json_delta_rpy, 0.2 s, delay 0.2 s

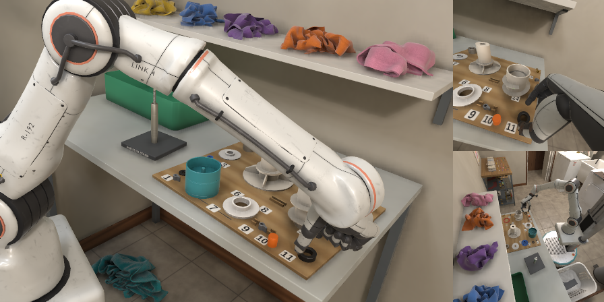R 575 -262 58, -2 37 -93, 99 10 2, 28, tips 21 32 176, 25 101 178, 5 61 105, -14 57 94, -30 55 84. Base. Camera 19 -666 572, 54 71 -44, 82 -57 8

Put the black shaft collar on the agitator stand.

{"arm": {"position": {"x": -0.1, "y": -0.1, "z": -5.0}, "rotation": {"roll": 0.3, "pitch": 0.0, "yaw": 0.0}}}
